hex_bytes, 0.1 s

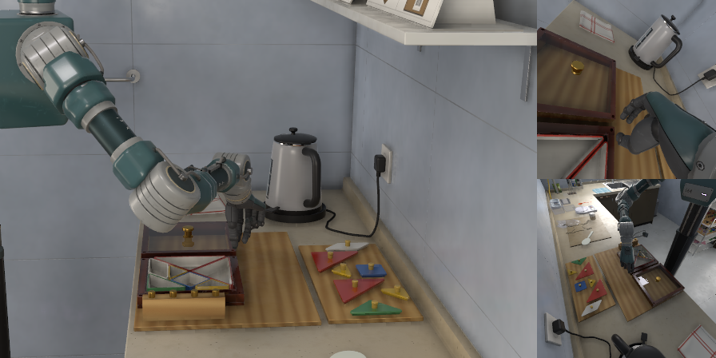R -58 665 1841, -3 100 1, 32 0 95, 25, tips 15 27 124, 23 67 126, 6 67 125, -10 40 66, -21 39 60. Base. Camera 744, 0 27 96, 100 -2 0

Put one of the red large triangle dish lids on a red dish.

6FC8DA80F7F6801954BDC800800800800800800800800800800800800800800800800800800
